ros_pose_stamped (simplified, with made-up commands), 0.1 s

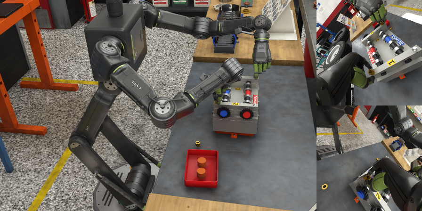R 449 -109 166, 0 0 -100, -43 90 0, 2, tips 14 35 123, 16 60 124, 6 44 70, -10 40 62, -21 39 56. L 600 110 166, 0 0 -100, -5 100 0, 12, tips 15 -28 124, 17 -66 125, 6 -43 67, -10 -40 59, -22 -39 53. Base. Camera 559 -1371 1026, -23 79 -57, 97 22 -7
right_pose: {position: {x: 0.4489, y: -0.1086, z: 0.1655}, orientation: {x: 0.219, y: -0.976, z: 0.002, w: 0.001}}
right_gripper: {position: 0.0019}
right_thumb: {thumb_x: 0.0141, thumb_y: 0.0352, thumb_z: 0.1234}
right_index: {index_x: 0.0164, index_y: 0.0602, index_z: 0.1244}
right_middle: {middle_x: 0.0061, middle_y: 0.0440, middle_z: 0.0699}
right_ring: {ring_x: -0.0097, ring_y: 0.0405, ring_z: 0.0620}
right_little: {little_x: -0.0209, little_y: 0.0393, little_z: 0.0561}
left_pose: {position: {x: 0.5998, y: 0.1101, z: 0.1661}, orientation: {x: -0.027, y: 1.000, z: -0.001, w: 0.001}}
left_gripper: {position: 0.0120}
left_thumb: {thumb_x: 0.0146, thumb_y: -0.0277, thumb_z: 0.1236}
left_index: {index_x: 0.0172, index_y: -0.0661, index_z: 0.1250}
left_middle: {middle_x: 0.0065, middle_y: -0.0433, middle_z: 0.0670}
left_ring: {ring_x: -0.0096, ring_y: -0.0404, ring_z: 0.0590}
left_little: {little_x: -0.0218, little_y: -0.0395, little_z: 0.0531}
base: {forward: 0.0000, left: 0.0000, turn_left: 0.000}

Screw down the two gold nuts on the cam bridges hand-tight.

right_pose: {position: {x: 0.4484, y: -0.1084, z: 0.1655}, orientation: {x: 0.034, y: -0.999, z: 0.002, w: 0.002}}
right_gripper: {position: 0.0000}
right_thumb: {thumb_x: 0.0191, thumb_y: 0.0642, thumb_z: 0.1104}
right_index: {index_x: 0.0214, index_y: 0.0322, index_z: 0.1114}
right_middle: {middle_x: 0.0061, middle_y: 0.0440, middle_z: 0.0669}
right_ring: {ring_x: -0.0097, ring_y: 0.0405, ring_z: 0.0590}
right_little: {little_x: -0.0209, little_y: 0.0393, little_z: 0.0541}
left_pose: {position: {x: 0.5987, y: 0.1097, z: 0.1660}, orientation: {x: -0.213, y: 0.977, z: 0.000, w: 0.001}}
left_gripper: {position: 0.0151}
left_thumb: {thumb_x: 0.0146, thumb_y: -0.0257, thumb_z: 0.1246}
left_index: {index_x: 0.0156, index_y: -0.0672, index_z: 0.1250}
left_middle: {middle_x: 0.0065, middle_y: -0.0433, middle_z: 0.0730}
left_ring: {ring_x: -0.0096, ring_y: -0.0398, ring_z: 0.0620}
left_little: {little_x: -0.0218, little_y: -0.0395, little_z: 0.0571}
